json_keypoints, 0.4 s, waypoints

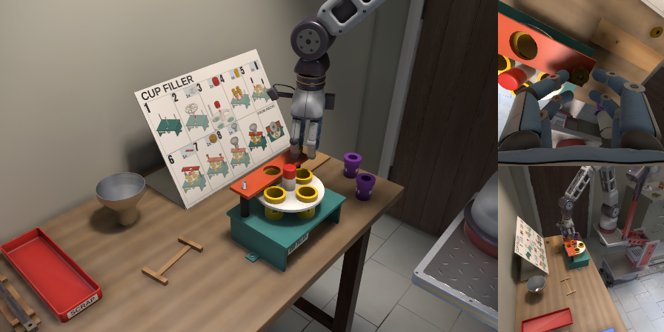R 706 142 165, 0 0 -100, 45 -89 1, 34, tips 18 -25 146, 18 25 147, -18 21 146, -18 -20 146. Base. Camera 236 836 657, 57 -61 -55, -74 -68 -1
{"arm": {"points": [705.8, 142.4, 284.7, 694.1, 166.0, 164.6, 718.5, 117.9, 164.9], "thumb": [18.3, -24.8, 146.4], "index": [18.4, 25.1, 146.7], "middle": [-18.4, 20.5, 145.9], "ring": [-18.4, -20.3, 145.8]}, "base": [0.0, 0.0, 0.000]}

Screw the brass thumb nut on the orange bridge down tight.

{"arm": {"points": [720.5, 133.4, 284.4, 695.2, 136.3, 164.4, 746.1, 129.8, 164.4], "thumb": [18.3, -24.2, 146.8], "index": [18.4, 23.8, 146.4], "middle": [-18.4, 22.7, 146.6], "ring": [-18.4, -22.7, 146.5]}}
